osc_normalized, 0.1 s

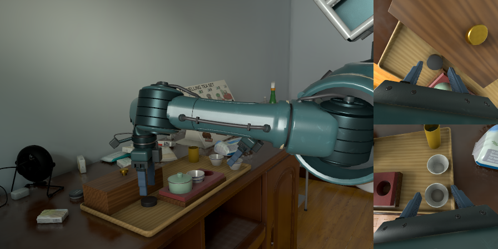R 490 -223 43, 59 11 -80, 18 -98 0, 74. L 571 151 60, 1 0 -100, 43 -90 0, 62. Base. Camera -59 784 438, 59 -78 -22, -80 -59 -4

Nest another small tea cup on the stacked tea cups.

[0.000, 0.000, 0.000, 0.000, 0.000, 0.000, 0.03, 0.000, 0.000, 0.000, 0.000, 0.000, 0.000, -0.13, 0.000, 0.000, 0.000]
